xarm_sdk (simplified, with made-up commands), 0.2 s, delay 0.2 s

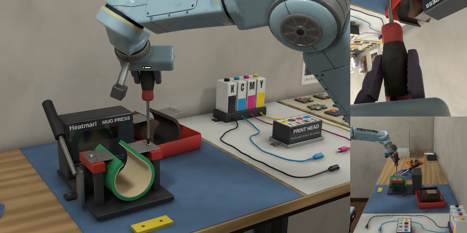R 480 340 265, 55 -40 -73, 57 82 -2, 33. Camera -409 760 497, 83 -47 -31, -49 -87 0
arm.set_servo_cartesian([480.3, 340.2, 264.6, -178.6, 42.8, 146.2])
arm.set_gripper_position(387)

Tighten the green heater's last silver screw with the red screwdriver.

arm.set_servo_cartesian([480.5, 340.8, 266.5, -178.4, 42.8, 146.2])
arm.set_gripper_position(1)
